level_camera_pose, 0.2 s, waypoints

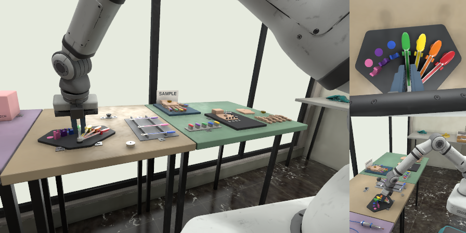R -296 225 553, -17 93 33, 89 0 46, 10. Camera 1060, 2 28 96, 100 -7 0
R426556388483593533589500546010

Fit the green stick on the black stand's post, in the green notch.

R426556388483593533589500546022
